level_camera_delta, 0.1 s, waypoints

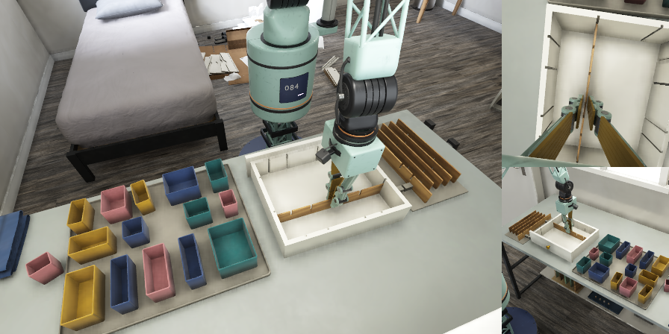R 201 658 463, 0 100 0, -29 0 96, 13. Camera 713, -4 75 66, 100 5 0

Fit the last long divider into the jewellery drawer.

R505445504500500500500
